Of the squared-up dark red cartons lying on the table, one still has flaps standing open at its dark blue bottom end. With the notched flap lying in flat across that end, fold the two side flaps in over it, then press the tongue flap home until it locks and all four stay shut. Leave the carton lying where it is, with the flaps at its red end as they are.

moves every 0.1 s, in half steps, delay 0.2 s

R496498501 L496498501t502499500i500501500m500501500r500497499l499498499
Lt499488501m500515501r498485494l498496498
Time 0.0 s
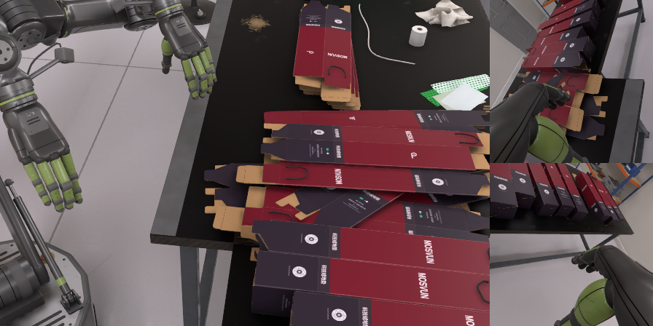C540 R427678443500600500564500423096t515488623i521606624m504606625r487607622l472604602e345636424 L472685532500600501436499577096t515512623i521394624m504394625r487393622l472396602e438682606

Lt499486501i501506501m500516501r497485494
L498496499t499484501i500509502m499513502r497485493
Lt500490500i500510502m499516499r498486491l500498499
Li500508501m500516498r498486490
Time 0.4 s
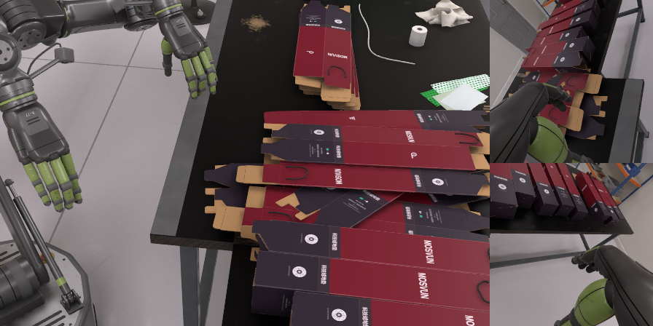C540 R427678443499600500564500423096t515488623i521606624m504606625r487607622l472604602e345636424 L472686532500600501436499577082t515500624i522399625m504408626r485379616l470393601e438683607

Li500506500m501516497r499487489
Li500505500m501515496r499489490
Li500505500m501514495r499492492
Li500505499m501514494
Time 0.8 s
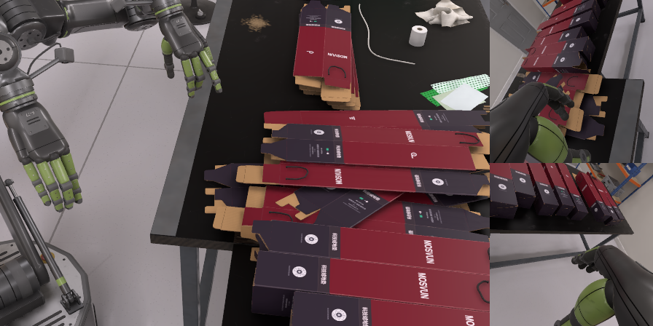C540 R427678443499600500564500423096t515488623i521606624m504606625r487607622l472604602e345636424 L472685532500600501436499577059t515492624i521409626m504427624r483362604l470392600e438682606

Li500504499m500513493
Li500503499m500513492
Li500502500m500512492
Lm501511491
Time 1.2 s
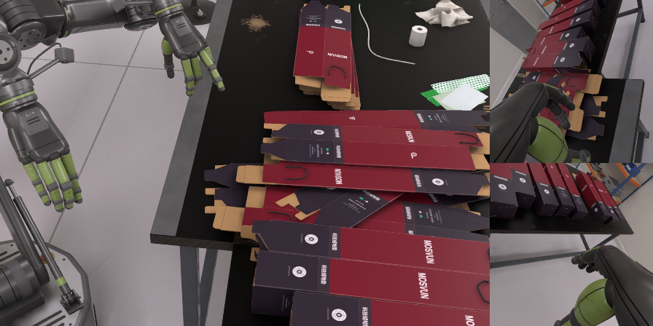C540 R427678443499600500564500423096t515488623i521606624m504606625r487607622l472604602e345636424 L472685532500600501436499577047t515492624i521415626m505445616r482356598l470392600e438682606

Lm501510491
Lm500509490
L494496501m500509490
Lm500508489
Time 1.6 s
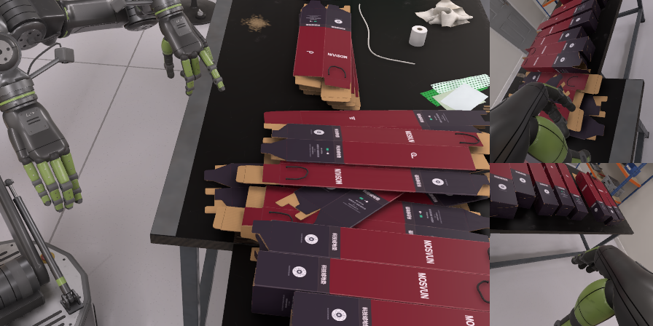C540 R427678443499600500564500423096t515488623i521606624m504606625r487607622l472604602e345636424 L472685532500600501436499577039t515492624i521417626m506459605r482356598l470392600e438682606

Lm500507489
Lm500506489
Lm500504490
Lm500502492
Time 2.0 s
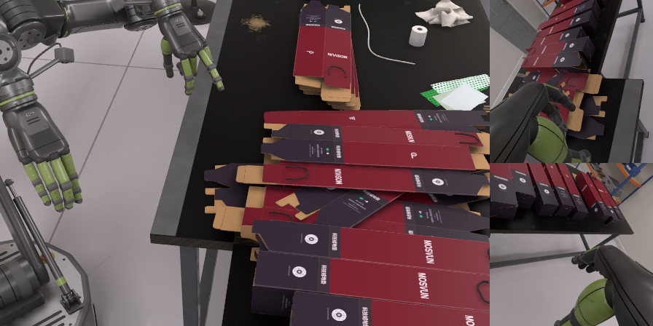C540 R427678443499600500564500423096t515488623i521606624m504606625r487607622l472604602e345636424 L471685532500600501436499577034t515492624i521417626m505469591r482356598l470392600e438682606

Lm500500494e504510491
Lm500499495e507520486
Lm500498496e508524482
Lm500498496e509526479
